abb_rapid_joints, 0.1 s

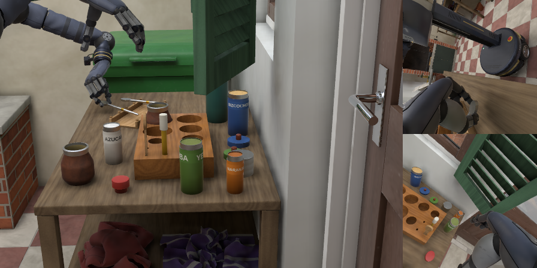R joints 110 40 -78 114 79 -97 72, 495 -119 1082, 0 0 -100, 100 0 0, 96, tips 15 -12 123, 21 106 124, 4 106 125, -13 107 122, -28 104 102. L joints 64 89 -89 81 139 -82 -160, 373 488 772, 40 -29 -87, 59 80 0, 9, tips 15 -29 124, 16 -63 126, 7 -44 67, -10 -41 60, -21 -40 54. Torso joints 586. Base. Camera 660 -1322 1321, 2 94 -35, 100 -3 -1
T_ROB_R: MoveAbsJ [110.4,39.8,-77.5,113.7,79.0,-96.6,71.9], vmax, fine, tool0;
T_ROB_R: g_MoveTo 96.0;
T_ROB_R: Set_thumb [14.9,-12.1,123.0];
T_ROB_R: Set_index [21.1,105.7,124.2];
T_ROB_R: Set_middle [4.0,106.3,125.3];
T_ROB_R: Set_ring [-12.5,106.7,121.6];
T_ROB_R: Set_little [-28.1,104.4,102.2];
T_ROB_L: MoveAbsJ [64.3,89.2,-89.0,80.6,139.1,-81.8,-159.5], vmax, fine, tool0;
T_ROB_L: g_MoveTo 9.3;
T_ROB_L: Set_thumb [14.9,-29.1,124.3];
T_ROB_L: Set_index [15.7,-62.9,125.5];
T_ROB_L: Set_middle [6.8,-43.9,66.7];
T_ROB_L: Set_ring [-9.6,-40.8,59.8];
T_ROB_L: Set_little [-21.3,-40.4,54.0];
Set_torso [585.7];
Set_base [0.0,0.0,0.0];

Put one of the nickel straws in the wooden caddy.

T_ROB_R: Set_thumb [14.9,-12.0,123.1];
T_ROB_L: MoveAbsJ [64.4,89.4,-88.7,80.7,139.1,-82.2,-159.3], vmax, fine, tool0;
T_ROB_L: g_MoveTo 0.0;
T_ROB_L: Set_thumb [15.8,-34.7,123.0];
T_ROB_L: Set_index [16.2,-58.5,124.4];
T_ROB_L: Set_middle [6.8,-43.9,66.6];
T_ROB_L: Set_ring [-9.7,-41.0,59.6];
T_ROB_L: Set_little [-20.9,-40.3,53.9];
Set_base [0.1,0.0,0.0];
